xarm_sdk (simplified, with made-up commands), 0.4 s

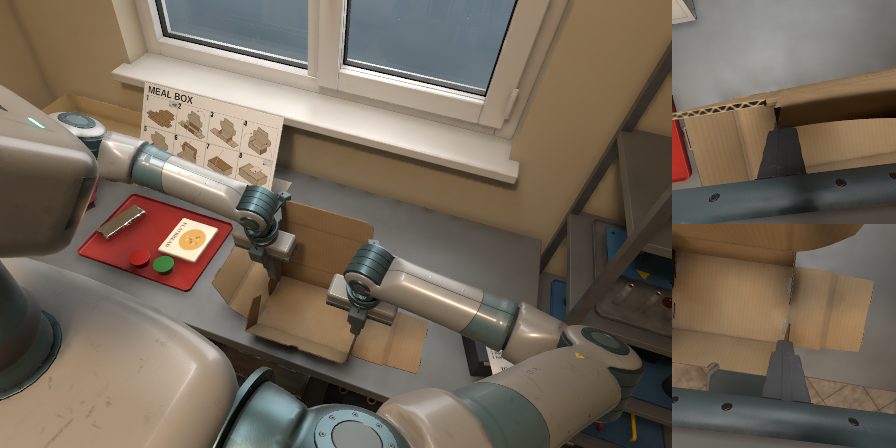R 485 -155 108, 15 6 -99, 3 -100 -5, 0. L 567 77 78, 16 -1 -99, 0 -100 1, 0. Base. Camera -12 -248 968, 65 20 -73, 35 -94 5
right.set_servo_cartesian([485.2, -155.5, 108.1, -177.0, -8.8, 1.4])
right.set_gripper_position(0)
left.set_servo_cartesian([567.2, 77.3, 77.7, 179.2, -9.3, -0.1])
left.set_gripper_position(0)
base.move(0.0, 0.0, 0.0)

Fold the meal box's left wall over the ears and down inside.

right.set_servo_cartesian([512.6, -154.1, 91.8, -177.2, -5.6, 1.8])
left.set_servo_cartesian([564.1, 78.5, 63.7, 179.1, -8.1, -0.1])
